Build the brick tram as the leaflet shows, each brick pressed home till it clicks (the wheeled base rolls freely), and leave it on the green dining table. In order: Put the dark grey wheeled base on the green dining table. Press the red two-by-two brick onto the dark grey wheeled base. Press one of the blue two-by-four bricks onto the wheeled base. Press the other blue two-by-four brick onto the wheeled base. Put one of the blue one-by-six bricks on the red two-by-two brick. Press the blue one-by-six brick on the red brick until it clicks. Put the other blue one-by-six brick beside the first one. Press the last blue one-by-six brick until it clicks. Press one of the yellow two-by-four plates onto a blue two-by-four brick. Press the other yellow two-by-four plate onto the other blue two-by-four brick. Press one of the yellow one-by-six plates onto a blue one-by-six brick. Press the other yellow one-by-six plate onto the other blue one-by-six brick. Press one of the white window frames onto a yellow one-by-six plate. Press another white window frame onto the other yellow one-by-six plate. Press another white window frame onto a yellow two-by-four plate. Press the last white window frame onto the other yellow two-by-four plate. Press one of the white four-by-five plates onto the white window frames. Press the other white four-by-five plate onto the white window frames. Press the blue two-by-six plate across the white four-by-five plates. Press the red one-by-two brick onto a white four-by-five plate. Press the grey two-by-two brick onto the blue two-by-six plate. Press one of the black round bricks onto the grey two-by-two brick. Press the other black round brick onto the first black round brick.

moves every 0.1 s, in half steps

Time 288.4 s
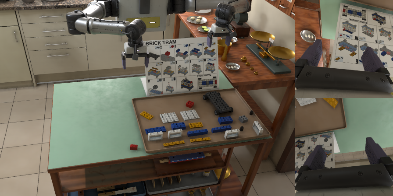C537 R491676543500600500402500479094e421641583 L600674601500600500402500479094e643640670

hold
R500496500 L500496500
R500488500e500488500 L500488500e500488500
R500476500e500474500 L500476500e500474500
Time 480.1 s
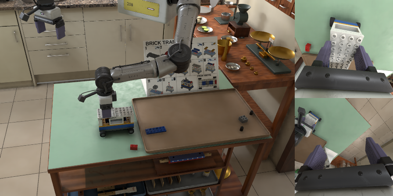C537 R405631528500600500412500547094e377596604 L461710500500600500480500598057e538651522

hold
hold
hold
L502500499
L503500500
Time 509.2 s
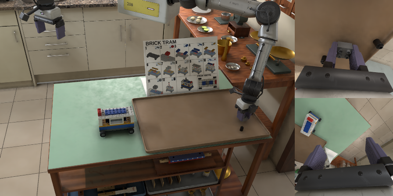C537 R405631528500600500412500547094e377596604 L625730520501600500592499538030e636614560

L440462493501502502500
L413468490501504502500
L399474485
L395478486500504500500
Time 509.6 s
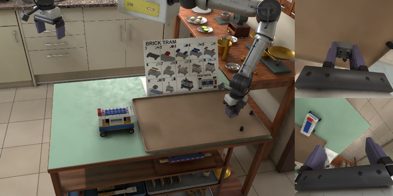C537 R405631528500600500412500547094e377596604 L607723518500600500593500537031e636613561

L393480487500504500500
L394480489500504500500
L393480487498504501500
L395480486500504500500
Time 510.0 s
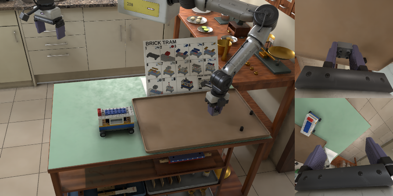C537 R405631528500600500412500547094e377596604 L584719516500600499594500534030e632618555

L395480486500504500500
L393480487500504500500
L393480487500504500500e454530449
L395480486501504502500e450524447
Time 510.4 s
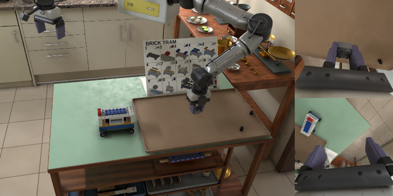C537 R405631528500600500412500547094e377596604 L561715513501600499595500531030e624624546

L395478486501504502500
L394478489500504500500
L393480487500504500500
L395480486500504500500
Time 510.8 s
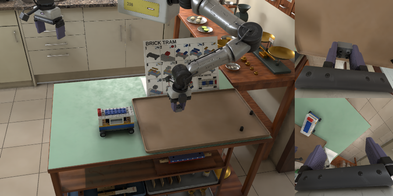C537 R405631528500600500412500547094e377596604 L539710510500600500596500528030e612630535

L395478486500504500500
L396480488500504500500
L393480487498504501500
L393478487498504501500
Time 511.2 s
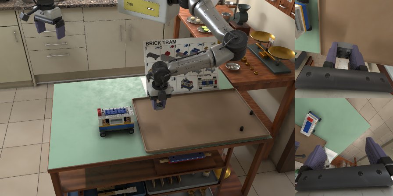C537 R405631528500600500412500547094e377596604 L516706508500600499597500525030e595635525

L393478487500504500500
L395478486500504500500e405506466
L395480486500504500500e403500470
L396480488500504500500
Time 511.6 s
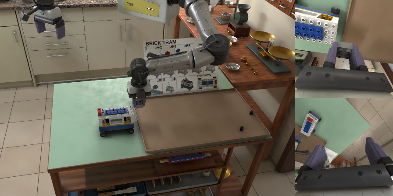C537 R405631528500600500412500547094e377596604 L494701505501600500597499522030e575637518

L394480489
L400488490498504501500
L412500489
L436516491
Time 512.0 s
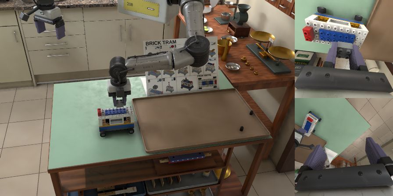C537 R405631528500600500412500547094e377596604 L474700502500600499598500520030e555638516

L465530496500502500500
L489534498
L500524500
L500514500
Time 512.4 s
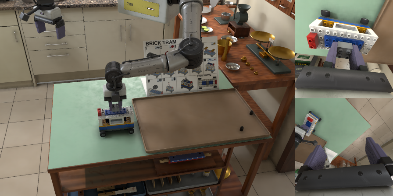C537 R406631528500600500412500547094e377596604 L471705502501600499598500519030e549641517

L500508500
hold
hold
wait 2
L500502500
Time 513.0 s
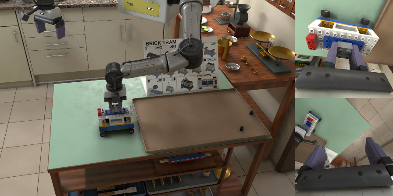C537 R405631528500600500412500547094e377596604 L471706502500600499598500519030e549642517

L500504500
L500506500
L500504500
L501504502
